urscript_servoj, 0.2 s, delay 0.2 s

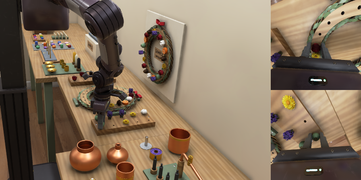R joints 62 73 -123 119 -36 -32 -29, 223 -295 42, 0 1 -100, -49 -87 0, 25. L joints 60 -9 -111 76 -67 -25 154, 284 -109 37, 0 0 -100, 36 93 0, 33. Torso joints 857. Base. Camera -73 -1307 664, 37 84 -40, 93 -37 7
servoj([1.0865, 1.2806, -2.1480, 2.0837, -0.6293, -0.5618, -0.5089]) # right
rq_move(198) # right
servoj([1.0432, -0.1587, -1.9374, 1.3190, -1.1743, -0.4384, 2.6895]) # left
rq_move(179) # left
set_torso([0.857])
set_base([0.000, 0.000, 0.0000])

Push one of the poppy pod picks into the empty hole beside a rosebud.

servoj([1.0939, 1.2913, -2.1431, 2.0996, -0.6447, -0.5658, -0.5028]) # right
rq_move(255) # right
servoj([1.0500, -0.1558, -1.9272, 1.3344, -1.1892, -0.4392, 2.6995]) # left
rq_move(164) # left
set_base([0.000, 0.000, 0.0003])
